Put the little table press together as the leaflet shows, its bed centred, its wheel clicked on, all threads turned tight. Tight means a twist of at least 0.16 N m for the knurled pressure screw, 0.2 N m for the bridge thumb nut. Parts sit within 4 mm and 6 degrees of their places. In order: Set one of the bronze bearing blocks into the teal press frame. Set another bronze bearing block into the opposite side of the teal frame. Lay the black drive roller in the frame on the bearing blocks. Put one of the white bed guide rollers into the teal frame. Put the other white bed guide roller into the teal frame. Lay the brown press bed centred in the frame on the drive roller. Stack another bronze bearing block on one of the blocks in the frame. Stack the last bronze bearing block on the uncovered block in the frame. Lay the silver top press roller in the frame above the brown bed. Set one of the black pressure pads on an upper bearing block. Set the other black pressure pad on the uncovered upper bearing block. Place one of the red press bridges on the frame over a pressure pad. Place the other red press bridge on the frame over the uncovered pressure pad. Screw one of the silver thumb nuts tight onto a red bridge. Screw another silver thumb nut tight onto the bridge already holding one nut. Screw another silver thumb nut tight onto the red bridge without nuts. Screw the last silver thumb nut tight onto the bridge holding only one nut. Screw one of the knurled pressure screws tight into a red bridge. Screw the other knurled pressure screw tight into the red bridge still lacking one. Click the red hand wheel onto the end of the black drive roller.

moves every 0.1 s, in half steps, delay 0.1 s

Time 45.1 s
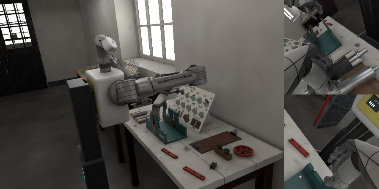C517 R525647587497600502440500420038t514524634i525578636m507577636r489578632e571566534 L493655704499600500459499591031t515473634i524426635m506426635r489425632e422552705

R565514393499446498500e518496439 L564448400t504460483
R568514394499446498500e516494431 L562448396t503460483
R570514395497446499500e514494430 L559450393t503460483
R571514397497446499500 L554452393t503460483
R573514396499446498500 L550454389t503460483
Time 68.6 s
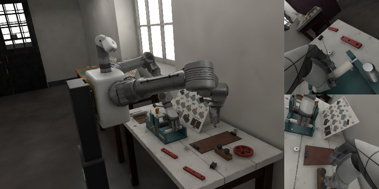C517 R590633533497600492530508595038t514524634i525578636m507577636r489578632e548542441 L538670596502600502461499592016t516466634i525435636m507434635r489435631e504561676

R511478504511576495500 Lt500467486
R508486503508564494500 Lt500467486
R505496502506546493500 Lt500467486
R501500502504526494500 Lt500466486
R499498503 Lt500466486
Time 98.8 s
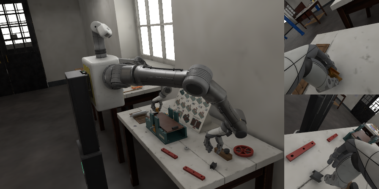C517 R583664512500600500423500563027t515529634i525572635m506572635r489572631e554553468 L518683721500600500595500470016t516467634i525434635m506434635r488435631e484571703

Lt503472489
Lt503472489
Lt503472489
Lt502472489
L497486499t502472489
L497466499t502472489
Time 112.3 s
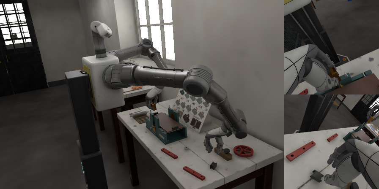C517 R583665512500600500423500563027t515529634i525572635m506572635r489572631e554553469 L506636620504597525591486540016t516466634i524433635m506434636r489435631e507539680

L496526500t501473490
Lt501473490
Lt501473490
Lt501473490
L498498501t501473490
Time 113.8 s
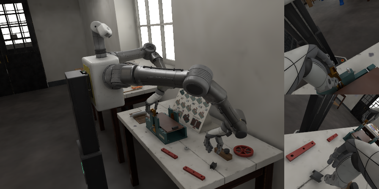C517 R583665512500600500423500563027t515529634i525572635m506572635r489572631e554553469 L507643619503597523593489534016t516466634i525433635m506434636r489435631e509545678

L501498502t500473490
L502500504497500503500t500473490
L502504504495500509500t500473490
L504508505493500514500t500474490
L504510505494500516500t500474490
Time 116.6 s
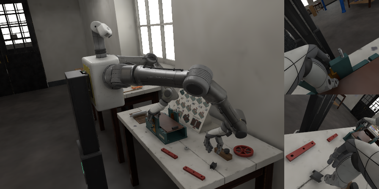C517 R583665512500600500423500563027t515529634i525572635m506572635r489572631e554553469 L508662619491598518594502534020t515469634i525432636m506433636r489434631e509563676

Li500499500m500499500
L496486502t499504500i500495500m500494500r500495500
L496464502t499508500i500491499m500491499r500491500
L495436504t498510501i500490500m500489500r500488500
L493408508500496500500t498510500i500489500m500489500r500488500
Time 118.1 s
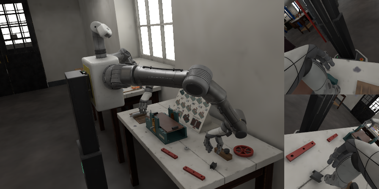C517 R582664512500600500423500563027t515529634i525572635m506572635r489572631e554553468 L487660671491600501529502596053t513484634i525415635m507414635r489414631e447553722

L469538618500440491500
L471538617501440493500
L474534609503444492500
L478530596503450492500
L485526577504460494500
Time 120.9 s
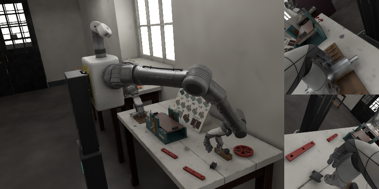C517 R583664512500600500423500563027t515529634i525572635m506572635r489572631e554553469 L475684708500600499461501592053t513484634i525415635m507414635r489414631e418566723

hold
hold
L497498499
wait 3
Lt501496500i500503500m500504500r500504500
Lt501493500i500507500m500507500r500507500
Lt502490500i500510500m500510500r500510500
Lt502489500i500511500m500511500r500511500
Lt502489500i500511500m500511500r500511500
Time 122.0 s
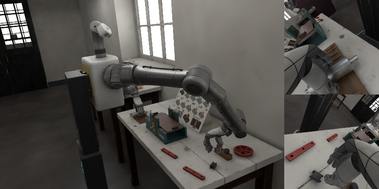C517 R583664512500600500423500563027t515529634i525572635m506572635r489572631e554553469 L475684708500600499461501592037t514476634i525423635m507423636r489422632e418566723

Lt500495499i499503499m500502499r500502499
Lt502479494i498510497m500505497r500505498
Lt504463486i498517494m500509496r500507498
Lt504460483i498521493m499512495r500506498
Lt505459483i498524492m499514495
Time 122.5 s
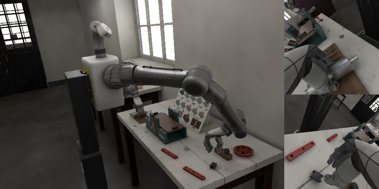C517 R583664512500600500423500563027t515529634i525572635m506572635r489572631e554553469 L475684708500600499461501592031t515473634i525426635m507425635r489425632e418566723

R498508496t499497500i500504500m500504500r500504501 L499484498t504460483r500507498
R497524493t499493500i500507500m500508500r500508501 L499464498t504460483r500506498
R496538491t498490500i500510500m500510500r500511500 L504430494t504460483
R497546493t498490500i500510500m500511500r500511500 L510398484t504460483
R497538495t499493500 L523382463t504460483
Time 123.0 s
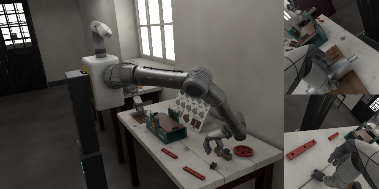C517 R582670512500600500423500563044t514521634i525581635m506581635r489582631e555559470 L476676708500600500461500592031t515472634i525426635m506425636r488424631e415557724

L540396435t504460483e506436499
L555422415t504460483m500514495
R499500498 L565442406t504460483
L565452403t504460483
L564458400t504460483
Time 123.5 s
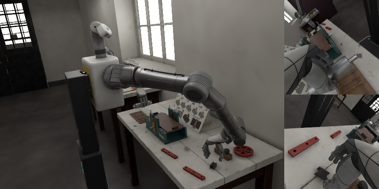C517 R582674511500600500423500563054t513516634i525586635m506587636r489587632e555561471 L489656688500600500461500592030t515472634i525426635m507425636r488424631e422547724

L561458399t504460483
L561456399t504460483
R497498497 L560452397t504460483e592476490
L558452398t503460483
L557452399t503460483
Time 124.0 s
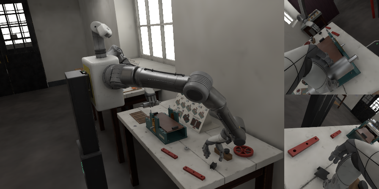C517 R582674511500600500423500563054t513516634i525586635m506587636r489587632e555560471 L506646661500600500461500592030t515472634i525426635m507425636r488424631e446542722

L554454398t503460483
L551456397t503460483
L549462396t503460483
L541482408t503460483
L530514427t503460483m499515494
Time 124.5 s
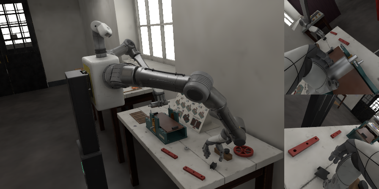C517 R582674511500600500423500563054t513516634i525586635m506587636r489587632e555560471 L521638633500600500461500592030t515472634i525426635m507425636r488424631e476534709

L517538455t503460483
L505542482t503460483r501506499
L498530501t503460483
Lt503460483
Lt503460483
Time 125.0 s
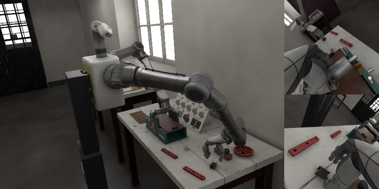C517 R582674511500600500423500563054t513516634i525586635m506587636r489587632e555560471 L525648625499600500461500592030t515472634i525426635m506425636r489424631e484541705

Lt503460483
Lt503460483
L496492500t503460483
L496494502501498497500t503460483
L495508503504500494500t503460483
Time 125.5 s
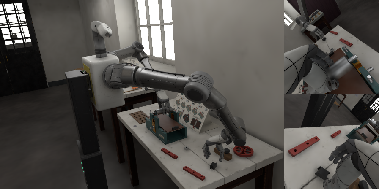C517 R582675511500600500423500563054t513516634i525586635m506587636r489587632e555560471 L525648625500600500461500592030t515472634i525426635m506425636r489424631e484541705

L494522501504500489500t503460483
L493532499504500489500t503460483
L496532500504500494500t502460483
L496528502503500497500t502460483
L498524501t502460483
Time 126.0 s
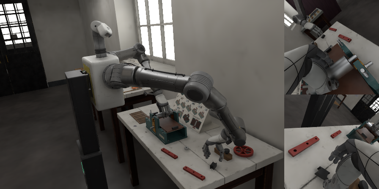C517 R582675511500600500423500563054t513516634i525586635m506587636r489587632e555560471 L525657625506600503461500592030t515472634i525426635m506426636r489424631e487547702

L496516500t502460483
L496508500t502460483
Lt502460483
Lt502460483
L496492500t502460483
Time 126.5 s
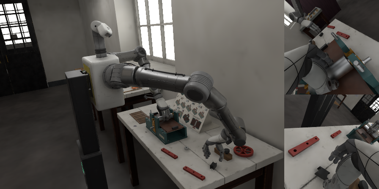C517 R582674511500600500423500563054t513516634i525586635m506587636r489587632e555560471 L525662625507600503461500592030t515472634i525426635m506425636r489424631e488551702

Lt502460483
Lt502460483
Lt502460483m500515494
L496492502t502460483
L495492503t502460483
Lt502460483r499507498
Lt502460483
Lt502460483
Lt502460483
R495504498t501505500i500496500m500496500r500496500 L496498502t500479494i499512497m500508497r500503499
R489516496t501508500i500493500m500493500r500493500 Lt500501500i500501500m500501500r501500500
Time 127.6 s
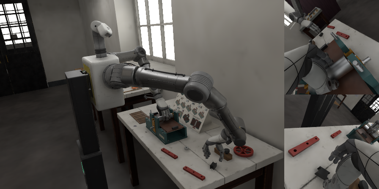C517 R582676511500600500423500563050t513518634i525584635m506585636r489585632e555561471 L525662625507600503461500592031t515473634i525426635m507425636r488424631e487551703

R487526495t502511500i500490500m500490500r500490500 Li500499500m500499500r500499500
R489532494t502511500i500489500m500489500r500489500 L496498502500500500500
R492532497t502510500i500489500m500489500r500489500 Lt500500499i500499500m500499500r500499500
R496528500t502510500i500489500m500489500r500489500 Lr500499500
R496518500t501509500i500494500m500494500r500494500 L496488502t499504500i500496500m500495500r500495500
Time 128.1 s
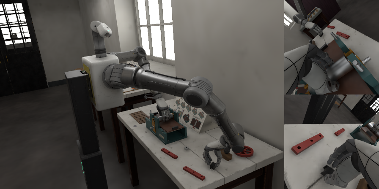C517 R580684510500600500423500563021t515532634i525569636m506569636r489570632e555567472 L525662625507600503461500592036t514475634i526423636m507423636r489422632e487551703

Rt500497500i500497500m500494500r500494500 L496470500t499508500i499491500m499492499r500492500
R496500500t500505498i499496499m500498499r500494500 L496456500t498511500i499487499m499488498r500490500
Rt502517494i498490496m500496497r500497499 L497452499t499507500i499491500m499494499r500494500
Rt503529490i498486495m500495497r500496499 L498464501t500502500i500498500m500499500r500498500
Rt503530489i498485494m500494497r500496498 L498482501i500503500r500502500
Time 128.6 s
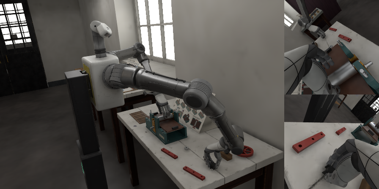C517 R580685509500600500423500563017t516533634i524566635m506566635r489565632e554568472 L525653625507600503461500592057t513485634i525411635m506413635r489412632e487542703

Rt503528490r500496499
Rt503528489 Li500502500
Rt503528489
R498486501t503528489 L493492508r500499500
R498464501t503527489r500495498 L483482521500496500500
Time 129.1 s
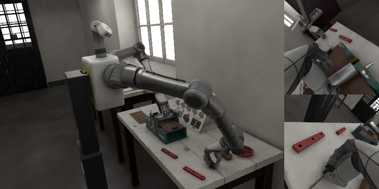C517 R580684509500600500423500563016t516534634i524567635m506566635r489565632e554568472 L524652626507600503461500592054t513484634i525414635m506414635r489414632e486541703

R492436510500496500500t502527489i499484494 L468474546500490500500
R482408524500492500500t502527490 L452472573500484500500
R468402546497488499500t502527490i498484494 L443476595498480501500
R451416571497480499500t502527490e511432515 L443480606498476501500
R440436590499474498500t502527490e520448533 L450484611498472501500
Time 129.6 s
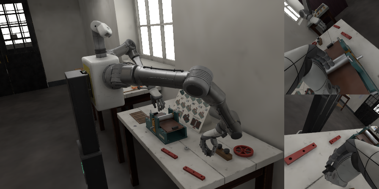C517 R574664519501600499417502555016t516534634i525566635m506566635r489565632e555550470 L513645646506600503447501585054t513484634i525414635m506414635r489413632e461536717

R435454598499472498500t502527490 L459488612499470503500
R434466599499470498500t502527490r500496498 L472494615499468503500
R432470600499470498500t502527490e530496565 L483496616499464503500
R432470600499470498500t502527490e529500568 L497498616499462503500
R432468600499470498500t502527490e532492582 L513502618500460500500
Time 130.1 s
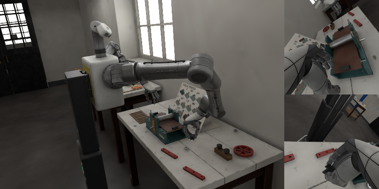C517 R556654546505600498405505530016t516534634i524566635m506566635r489565631e562544484 L506644678503600503423500563054t513484634i525414635m506414635r489413632e429538723

R432466600499470498500t502527490r500497499 L531504614500458500500
R431468598501472497500t502527490m500494498 L550510607498458501500
R433468597501472497500t502527490 L567512597498458501500
R432466596501472497500t502527490 L579514585500460500500
R431464594501470497500t502527490 L589518573502462499500
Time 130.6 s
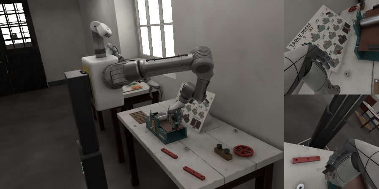C517 R538645573509600499400509503016t516534634i524567635m507566635r489566631e568539512 L521647707500600501404500529054t513484634i525414635m506414635r489413632e431542724

R431462594501472497500t502527490r500496498 L597522565502464499500
R428462593501472497500t502527490 L601526557502466499500
R430464592501472497500t502527490e481480621 L602532550501470497500
R430468592503472497500t502527490r500497499 L601540541501472497500
R429472590503472497500t502527490 L595552533502476499500
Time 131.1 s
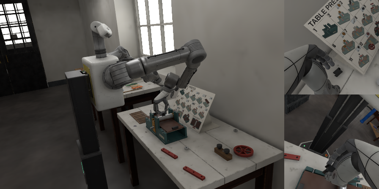C517 R519636600512599502404512476016t516534634i524567635m507566635r489566631e564534546 L547656724500600499400500498054t513484634i525414635m506414635r489413632e454551720

R436490580502476499500t502527490 L577562524502482499500
R448516564502480499500t501527490 L554566512504486498500
R464534541502486499500t501527490 L535560504504492498500
R483544515t501527490 L518550496
R496536500t501527490 L507532492
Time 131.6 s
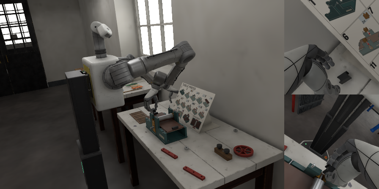C517 R508642616513599504409513461016t516534634i524567635m507566635r489566631e557540567 L560673729500600499401500488054t513484634i525414635m506414635r489413632e467568714

Rt501527490
Rt501527490 L501500493
R498496496502500499500t501527490
Rt501527490
R499498498t501527490
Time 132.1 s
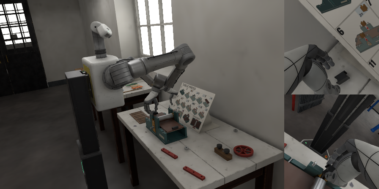C517 R508644616513599505409514461016t516534634i524567635m507566635r489566631e557541567 L561675729500600500401500488054t513484634i525414635m506414635r489413632e468571713

Rt501527490
R498498496t501527490
R499498494t501527490 L501494493
Rt501527490
R500498496t501527490
Rt501527490
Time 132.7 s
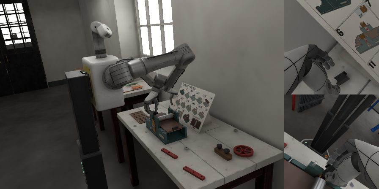C517 R508644615513599505409514461016t516534634i524567635m507566635r489566631e557541566 L561674728500600500401500488054t513484634i525414635m506414635r489413632e468570713

Rt501527490
Rt501527490
R498502496500496500500t501527490
R497508499498490501500t501527490
R497510499497492499500t501527490
R499508498t501527490
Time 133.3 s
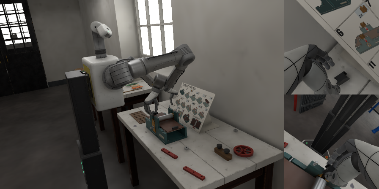C517 R508645615512599505411513457016t516534634i524567635m507566635r489566631e556543568 L561674728500600500401500488054t513484634i525414635m506414635r489413632e468570713

R501504497t501527490
R501502497t501527490
R502500499t500527490
R502498499501500502500t500527490
R502500499499500507500t500527490
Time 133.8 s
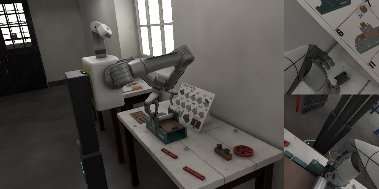C517 R509647616513599504411513457016t516534634i524567635m507566635r489566631e557544568 L561674728500600500401500488054t513484634i525414635m506414635r489413632e468570713

R504504498496500511500t500527490
R504508498493500514500t500527490
R504510498492500517500t500527490
R502506499494500511500t500527490
R499502498t500527490
